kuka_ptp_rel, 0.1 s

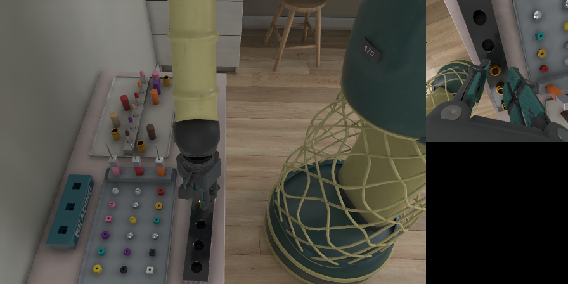R joints 126 -5 31 110 -53 -29 39, 614 69 92, 0 0 -100, 55 -84 0, 34. Torso joints 672. Camera 716 446 796, -20 -57 -79, -94 34 0

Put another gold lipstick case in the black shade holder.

PTP_REL {A1 1.60, A2 1.63, A3 0.27, A4 0.43, A5 1.62, A6 -1.46, A7 -0.13}
GRIP(34.7)
SET_torso({t1 -1.6})
